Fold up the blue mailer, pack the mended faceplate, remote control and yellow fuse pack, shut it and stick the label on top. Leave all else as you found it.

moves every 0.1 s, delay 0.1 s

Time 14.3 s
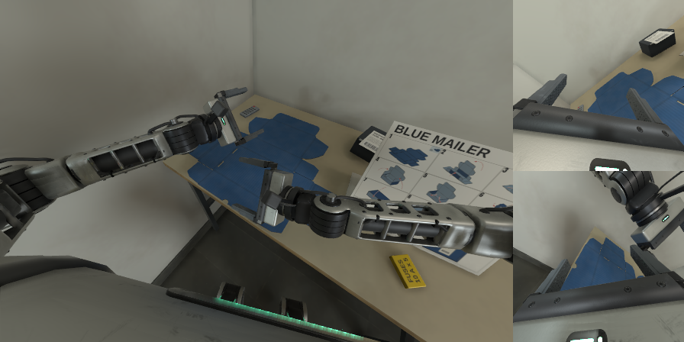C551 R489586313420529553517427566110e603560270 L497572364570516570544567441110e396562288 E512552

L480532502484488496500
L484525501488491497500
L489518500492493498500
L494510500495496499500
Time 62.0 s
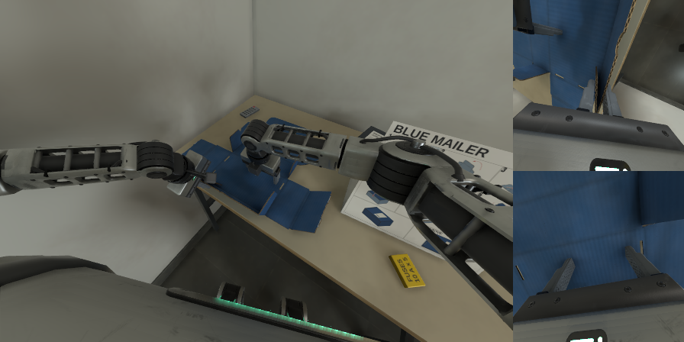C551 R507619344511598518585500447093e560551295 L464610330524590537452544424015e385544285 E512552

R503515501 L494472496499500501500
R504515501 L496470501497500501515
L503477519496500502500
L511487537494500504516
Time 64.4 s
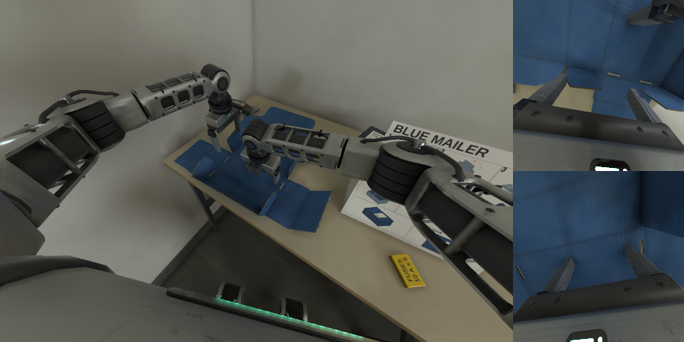C551 R507619344511598518585500448093e560551295 L475601371502600504446505416110e424545317 E512552

L485499478490500505500
L484502478490500506500e492496498
L485505479490500506500
L486508480490500506500
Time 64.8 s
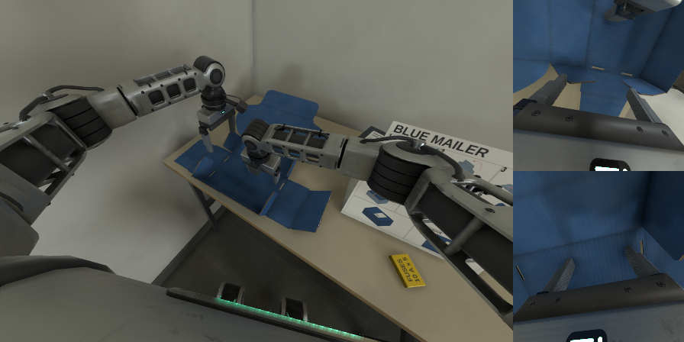C551 R507619344511598518585500448093e560552295 L470597363497600496446496416109e419542316 E512552

L487511482490500506500
L488514483491500505500
L489517485
L491520488496500502500
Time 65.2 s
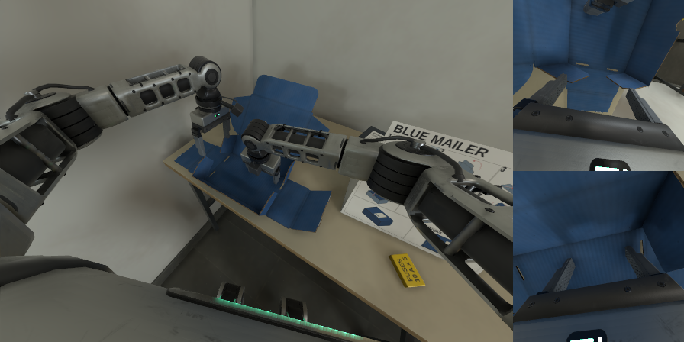C551 R507619344511598518585500448093e560552295 L466596357494599490446488416108e416543314 E512552

L494520492497499502500
L496520496497499502494
L498520500496500502500
L500520502495500502484
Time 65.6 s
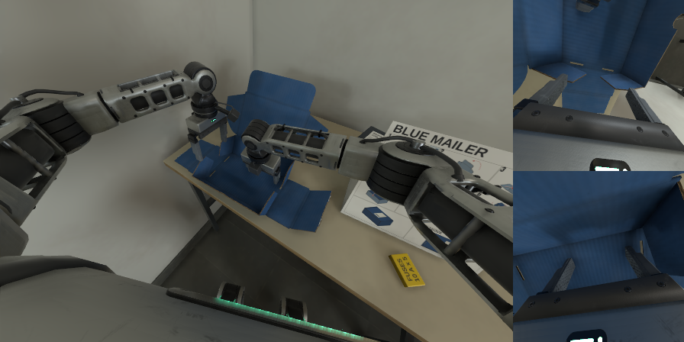C551 R507619344511598518585500448093e560552295 L465598355495600494446492416106e413543313 E512552

L501521503496500502500
L501520504497500501489
L501523503498500501500
L501523503500500500491
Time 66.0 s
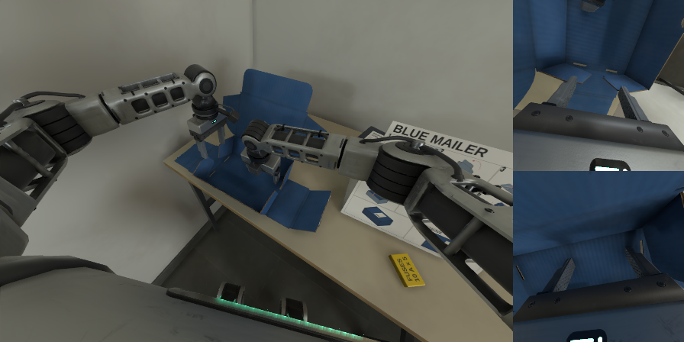C551 R507619344511598518585500448093e560552295 L466599357497600496446495416076e413544313 E512552

L501525502500500499500
L501524501501500498500
L500525500
hold
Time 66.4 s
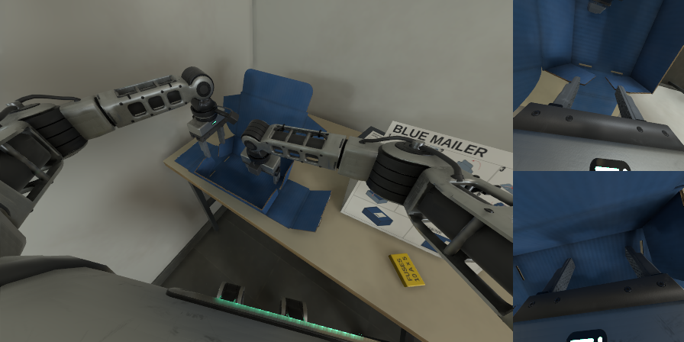C551 R507619345511598518585500448093e560552295 L467600359502600504446504416065e411545311 E512552

hold
R503516502 L498525498496500501500
R502516502 L498525497496500501492
R501517502 L498525496496500501500
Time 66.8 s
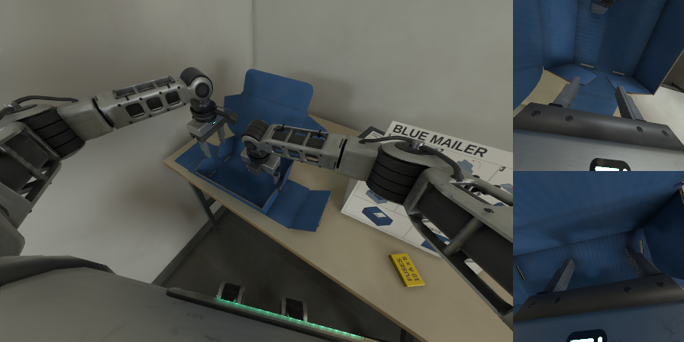C551 R507619345511598518585500448093e559552295 L467600359502600505447506416065e410545311 E512552

R501517503 L498523496497500501491
L497523496497500501500
L497522497497500501493
L497523497
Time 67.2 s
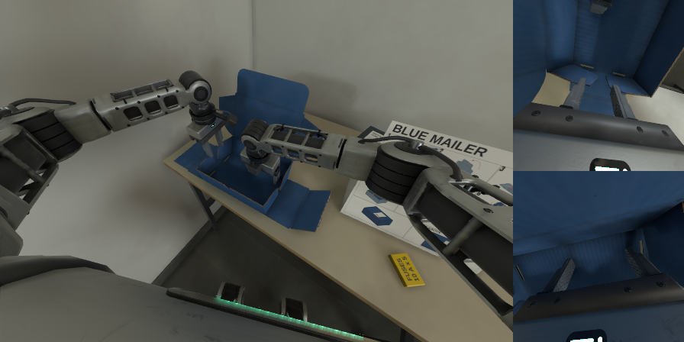C551 R507619345511598518585500448093e559552295 L466601359503600507447507416046e409545310 E512552

L497522497497500501493
L497524497
L497523497496500501494
hold
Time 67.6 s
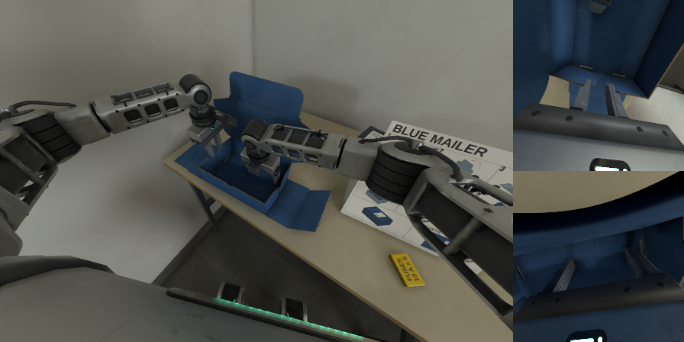C551 R507619345511598518585500448093e559552295 L466603358503600507447508416028e409546310 E512552

hold
hold
R502506500500500500494e504498501
R503493497500501500483e510492502 L497520498
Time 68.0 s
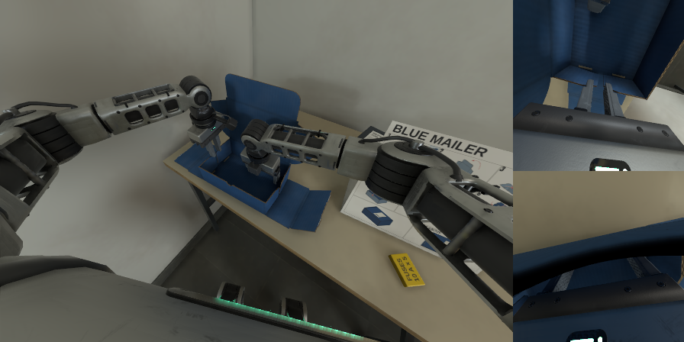C551 R507619344511598518585500448092e560551295 L466604358503600506447507416019e409546309 E512552

R505474493e516486503
R505458492500500500488e518479504
R506454490500500500500
R509456488501500499478 L497520497
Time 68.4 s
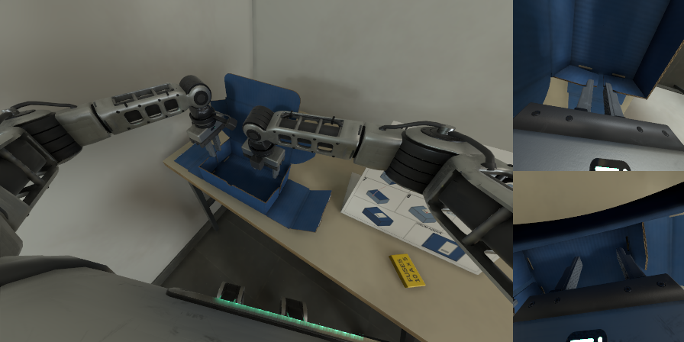C551 R510604339511598518585500447064e567543296 L466604358503600506447507415019e409546309 E512552

R519467481504500499500
R529480474507500498478
R535490470509501497500
R537497469509501497487e540495485
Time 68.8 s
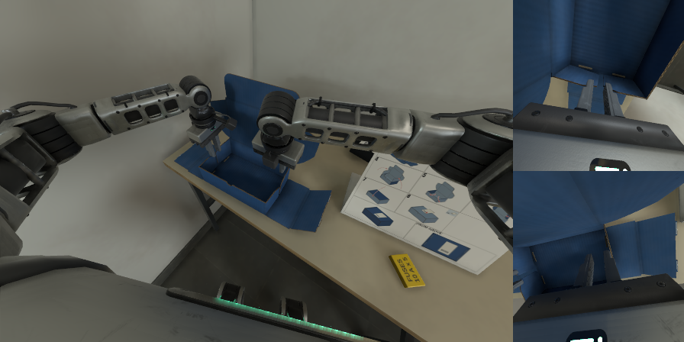C551 R521593328513595528585504447020e582539293 L466604358503600506447507415019e409546309 E512552

R538502469508501497500e540496482
R539505471507500497495e537500479
R540510472504500496500e535502477
R541514473500500496500e533501475
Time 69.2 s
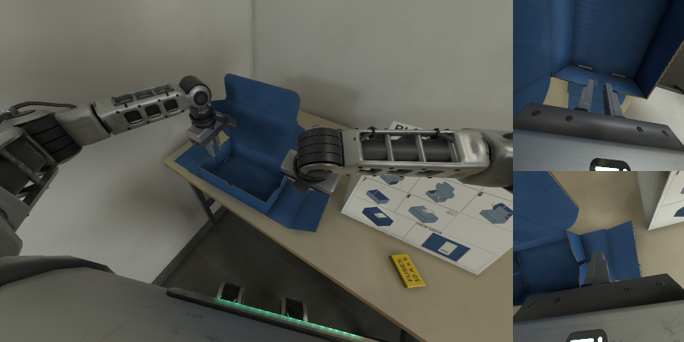C551 R538595315518591539585506448000e599539284 L466604358503600506447507415019e409546309 E512552

R541518475498500496500
R538521478498501497500
R527527485
R516533492
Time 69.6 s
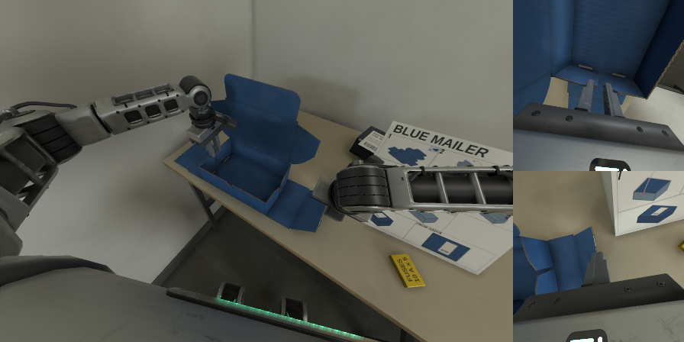C551 R553603305521590537585502447000e611541272 L466604358503600506447507415019e408546309 E512552

R507534498500500501500
R501531501501500503500e501511494
R493519506504500507500
R486507510507499511500
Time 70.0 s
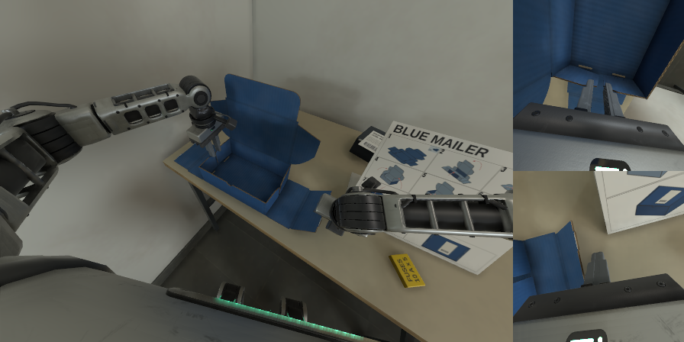C551 R554615304517590540584508447000e612546268 L466604358503600506447507415019e409546309 E512552

R481497512508500514500
R478491514509500515500
R477487516509500514500
R477486516507500512500
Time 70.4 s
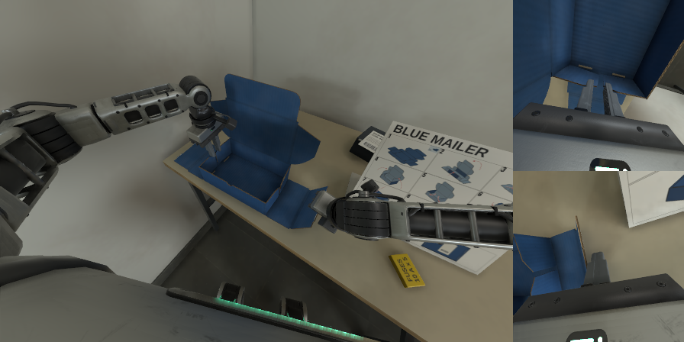C551 R545612310498586552580532450000e614548265 L466604358503600506447507415019e409546309 E512552

R476483516504500508500e493498511
R476481516e487495520
R476479517499499498500e480494527
R476478517497500494500e472490534
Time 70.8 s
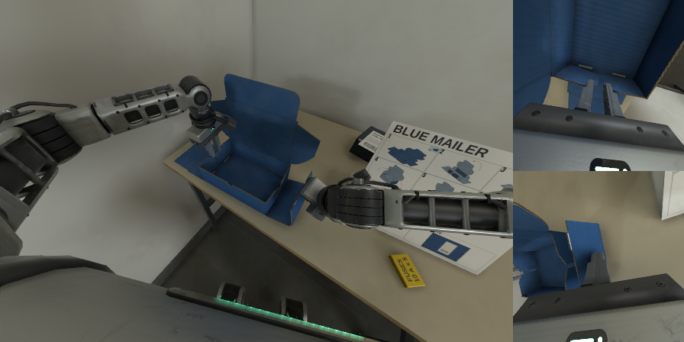C551 R535603316493584554578538451000e609547272 L466604358503600506447507415019e409546309 E512552

R475480517494500491500e464487538
R473484518493500489500e458485538
R472488519493500489500e455489533
R473492519494500490500e457492526
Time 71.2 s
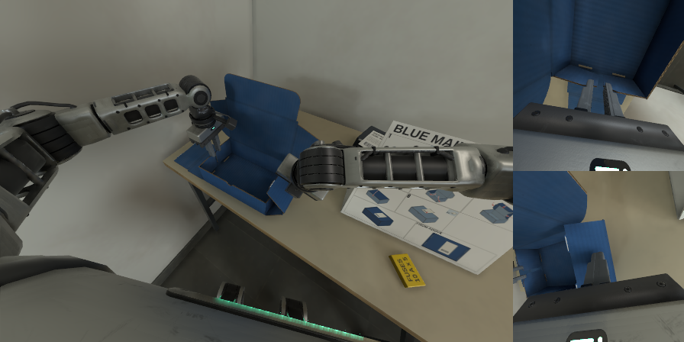C551 R524595323506588547583522448000e592541288 L466604358503600506447507415019e409546309 E512552

R483497512496500494500
hold
hold
hold
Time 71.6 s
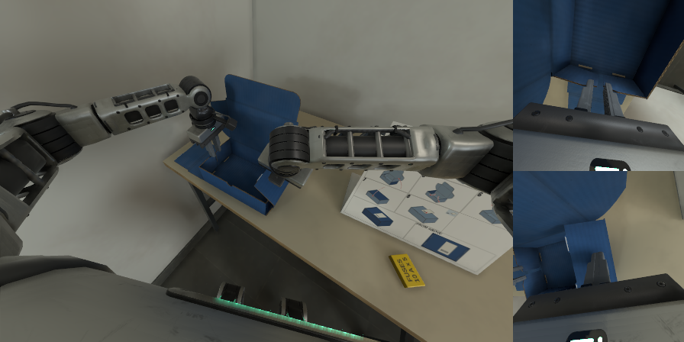C551 R520595325510589544584516448000e585540292 L466604358503600506447507415019e409546309 E512552

hold
hold
R499502503
R499503503
hold
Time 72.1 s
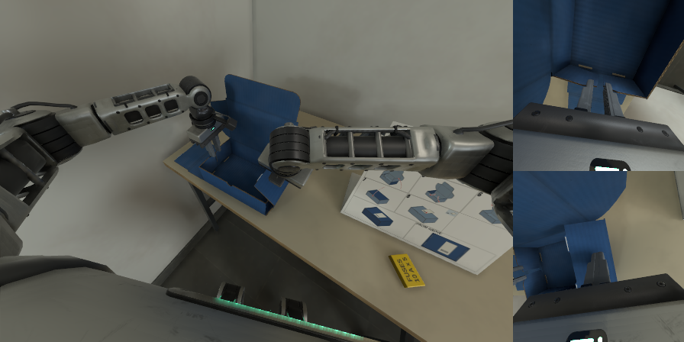C551 R519595326510589544584516448000e585540292 L466604358503600506447507415019e409546309 E512552

hold
hold
R501505501498500496540 L498519496
R501508500497500494540 L498518496
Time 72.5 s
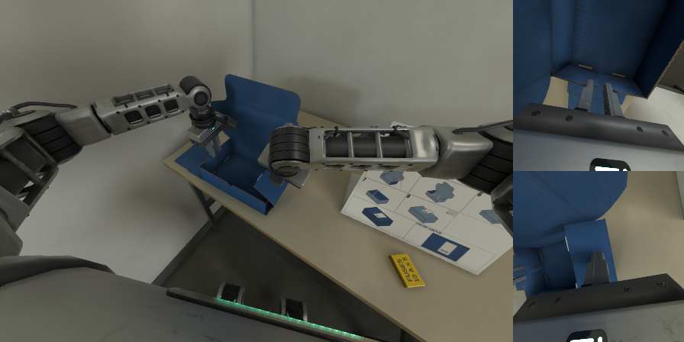C551 R519595326511589543584515448000e585541292 L466604358503600506447507415019e409546309 E512552

R494509505501500502540 L498517496
R487510509506500511527
R486509509508500514500 L498516496
R488509507507500512491
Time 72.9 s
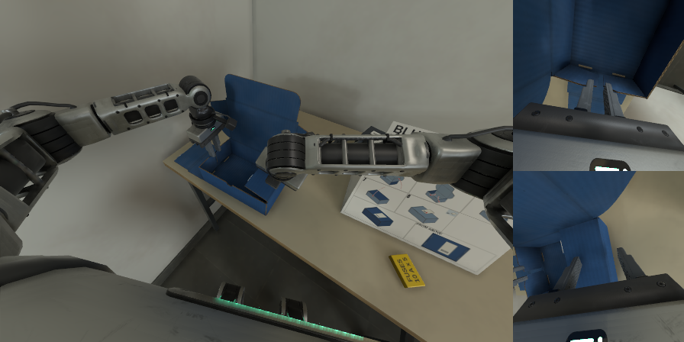C551 R516599328503587549582526449066e585545290 L466604358503600506447506415020e408546309 E512552

R493510505502500503500
R498510503496500494500
R499510502493500489500e481494510 L498517496
R500511502492500488495
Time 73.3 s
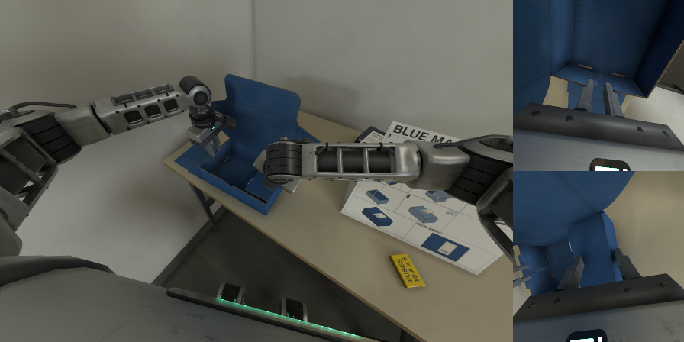C551 R514602329507588547583521448057e581545292 L466604358503600506447507415020e409546309 E512552

R500511501493500490500
R500512502494499492496
R501513501496499494500
R501513500497500496494
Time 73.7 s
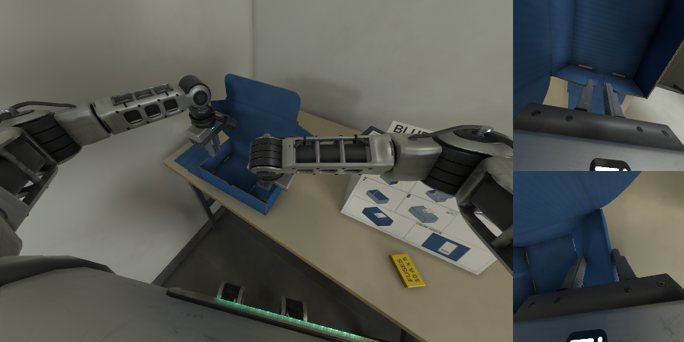C551 R515606328519590539585505447049e575545294 L466604358503600506447507415020e409546309 E512552

R503512499497500497500
R503510499497500497490
R504509499
R503510499500500499490
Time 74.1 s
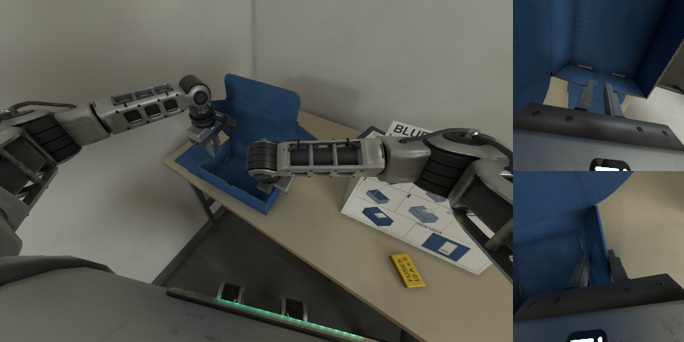C551 R516609327522591536585500447034e574546294 L466604358503600506447507415020e408546309 E512552

R505509498
R504510498499500500490
R506512498498500499490
R505514498498500499490
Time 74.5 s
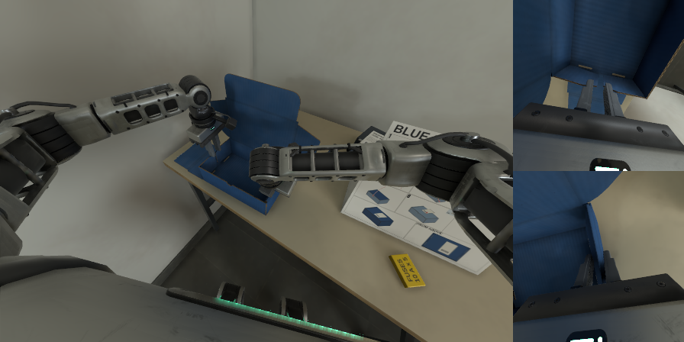C551 R518611326523590537585500447017e575547293 L466604358503600506447507415020e409546309 E512552

R504514499498500499500
R502515500
R501513500
R501511500
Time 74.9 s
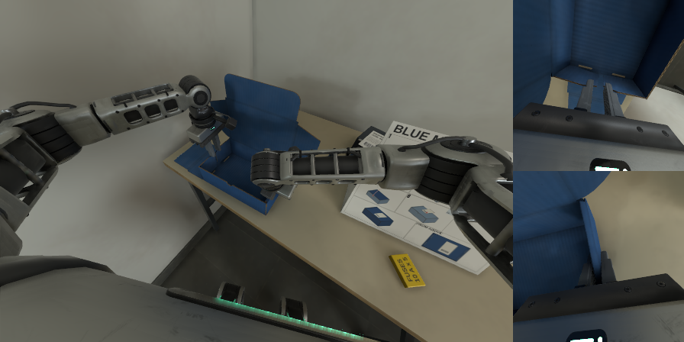C551 R519614326523590536585499447011e575548293 L466604358503600506447507415020e409546309 E512552

R501509501499500499497
R501508501
R501511501
R501515501e497503500
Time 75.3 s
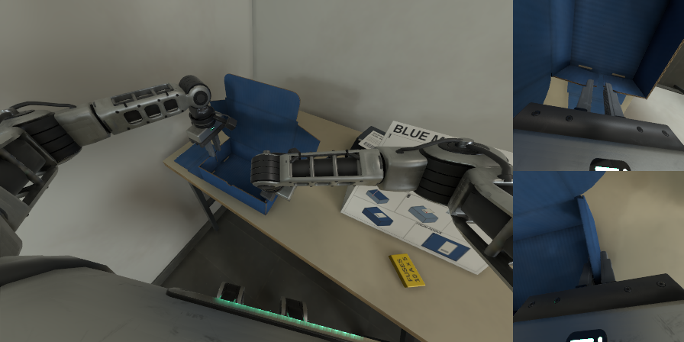C551 R519615326523590537585500447009e575549293 L466604358503600506447507415020e409546309 E512552

R501519500
R501519499
R501522498
R501525498
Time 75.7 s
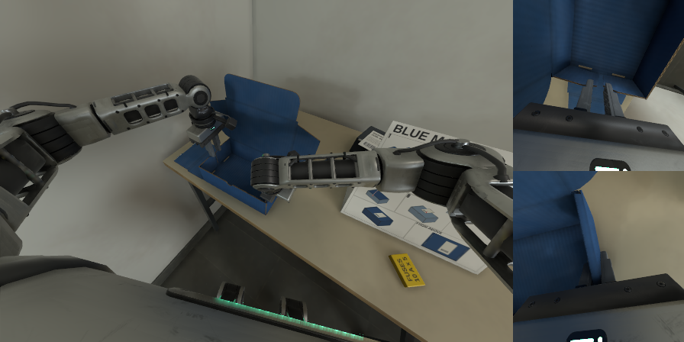C551 R519617326523590537585500447009e575550293 L466604358503600506447507415020e409546309 E512552

R501524498498500499500
hold
hold
hold
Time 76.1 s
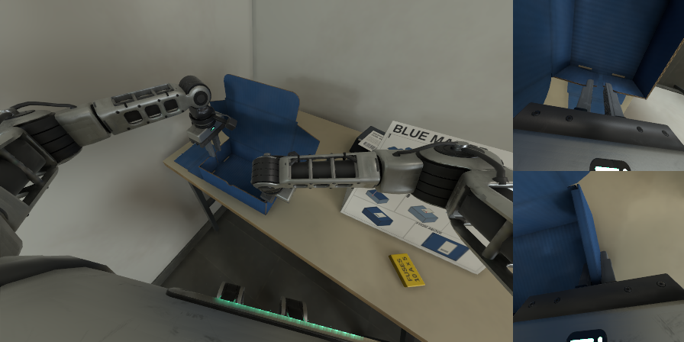C551 R519618326522591534585499447009e575551293 L466604358503600506447507415020e409546309 E512552

R503518501501500498495
R503516502501499498495 L498515497
R503512502501499497495 L498505497
R503508503 L497495498497499501506
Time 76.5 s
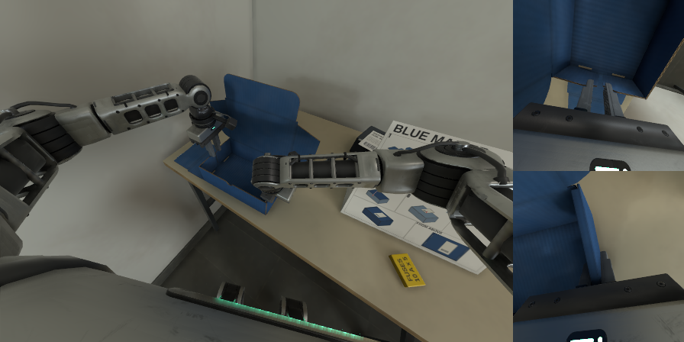C551 R519618325522591534585499447009e575550292 L466603357503600505447506415021e409546309 E512552

R503505504 L494489501497493501500
R503502504 L491487505498487500503
R503501503 L489491507498484500500
L488497506498482500504e497495499
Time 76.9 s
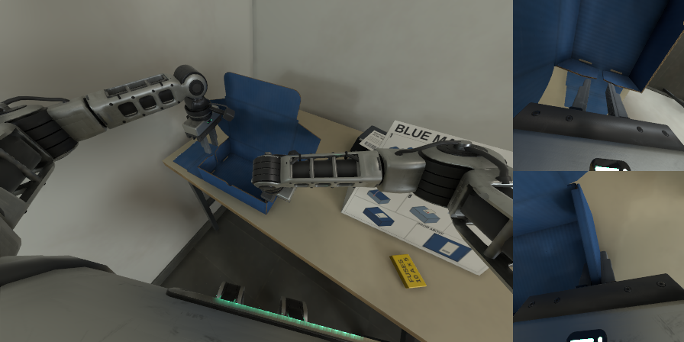C551 R519618325522591535585499448009e575550292 L462598358502600502462503408029e408544308 E512552

R504502500501501498500 L491500505499482499500e497496499
R507502498 L493500504499482499504
R511502495 L496500502498482500500
R514502492 L499500499498481500504
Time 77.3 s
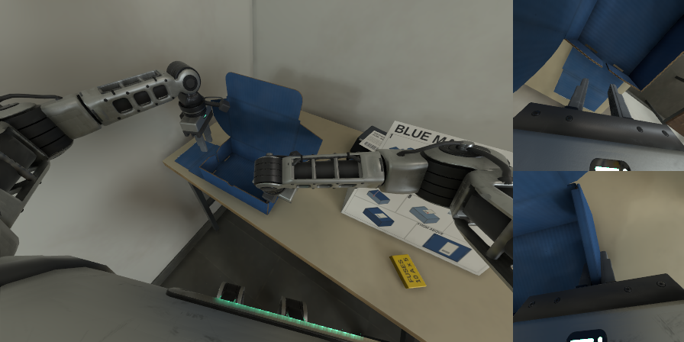C551 R520618325522591535585499447009e576550292 L459598360503600501485501401037e407543308 E512552

R517502489e514497496 L504500496498481500500
R519502488e516496495 L506500494498482500504
R522502486e518498493 L508500493499482500500
R523502485e520498492 L510500492499482499504
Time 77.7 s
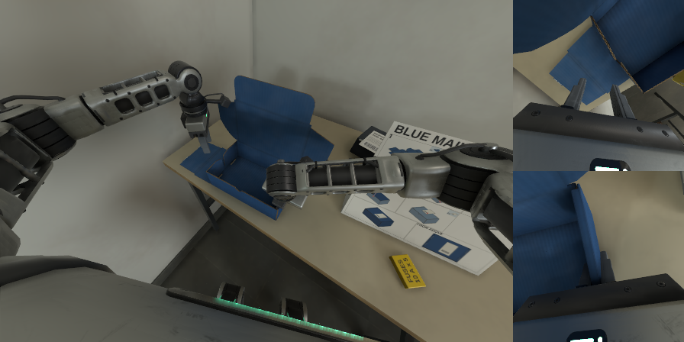C551 R528618319522591535585499447009e585549289 L461598357503600499517498401045e408544308 E512552

R524502485 L511500491498482499500
R525502484 L511500491498482500504
R525502484 L511501492498482500500
R524502485 L510502492498482500504
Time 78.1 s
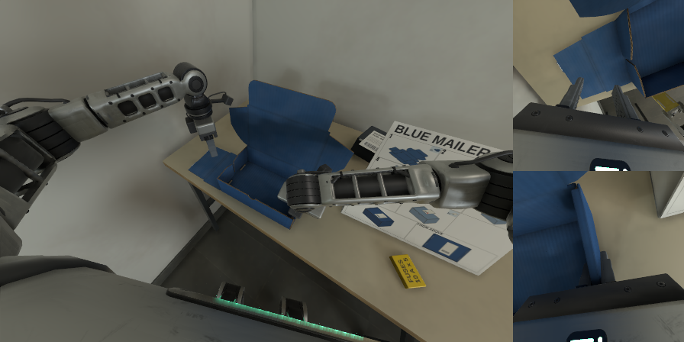C551 R538618312522591535585499447009e594548284 L466598354504600497543496410053e409545309 E512552

R522502486 L509505493498482499500
R521502487e516495490 L507507494499481499504
R519502488 L505509497499481500500
R516502490 L502510499498482500503
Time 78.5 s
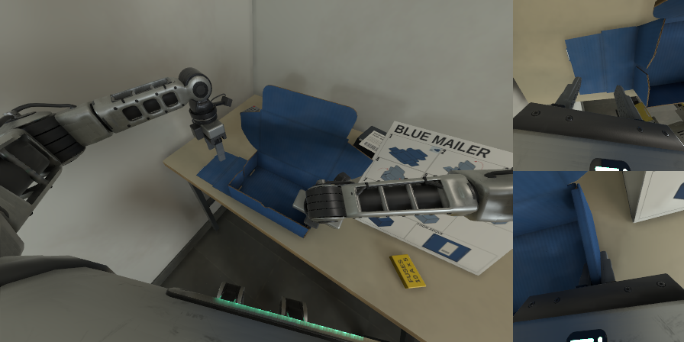C551 R546618307522591535585499447009e602546279 L469600351505600496567494426061e410548308 E512552

R512502493 L499513501498483499500
R508502496 L496515503499484499500
L494514504499487500500
R503502499 L495511504499490500500
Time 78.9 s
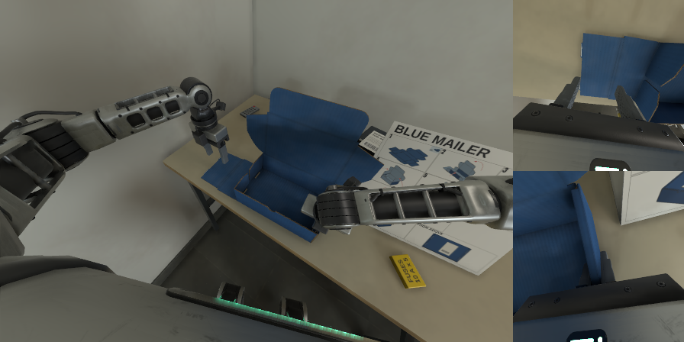C551 R549618305522591535585499447009e605546276 L468606352507600495582491444064e410551307 E512552

L497506503
L499502501500499500503
hold
hold
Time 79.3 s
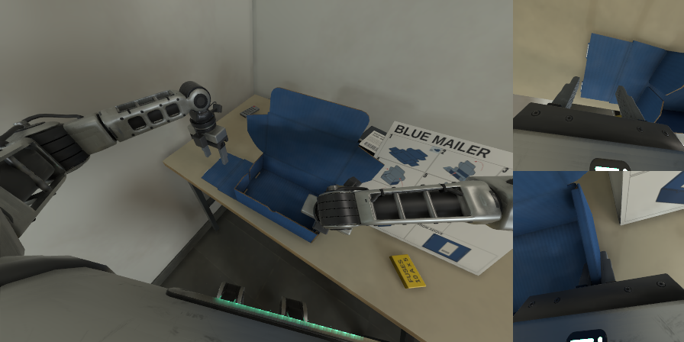C551 R549618305522591534585499447009e605546276 L467607353508600495585491448067e410551307 E512552

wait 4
L501499499
hold
hold
hold
R502505500 L501509502
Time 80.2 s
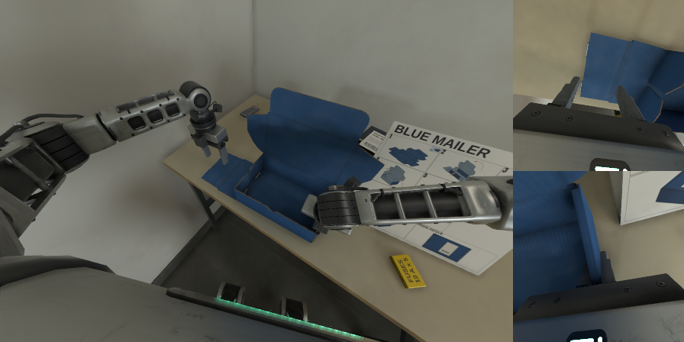C551 R549618305522591534585499447009e605546276 L467607352508600495585491448067e409551307 E512552

R501508499 L501518503
R501511499 L501522503
R501514499 L501520503
L501517502
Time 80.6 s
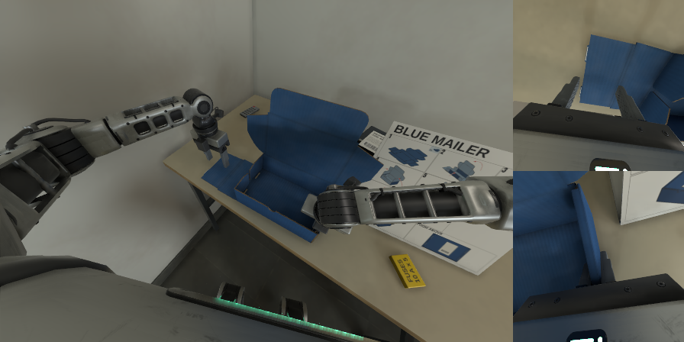C551 R549618305522592534585499447009e605546276 L468614354508600495585491448067e412554307 E512552

L501513502e502502501
L502510501
L502507500
L503504499
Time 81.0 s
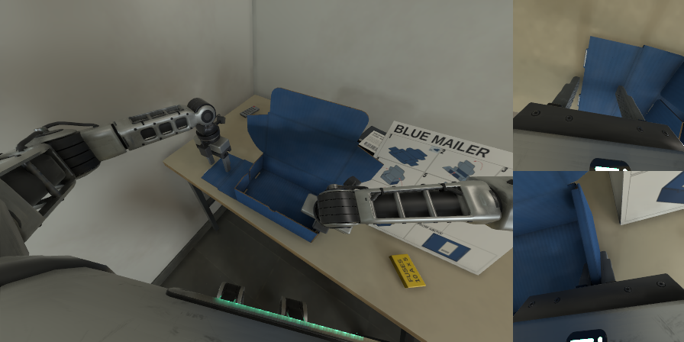C551 R549618305522592534585499447009e605546277 L468619354508600495585491447067e413555307 E512552

L505502498
L507502496
L508502496
L506501497
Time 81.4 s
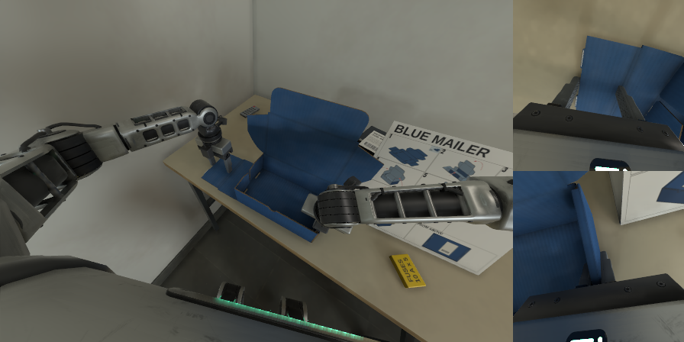C551 R549618305522592534585499447009e605546276 L469620353507600496585493448068e413555307 E512552

L506500497499500499497
hold
L506499497
L506497496
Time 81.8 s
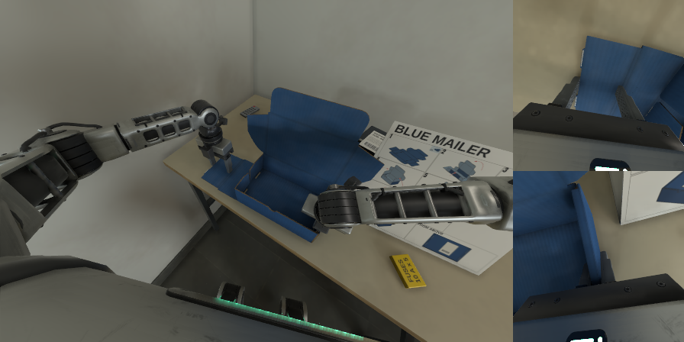C551 R549618305522592534585499447009e605546276 L470619353506600497585493448066e413555307 E512552

L507495496
L507493496
L508491496
L509489495
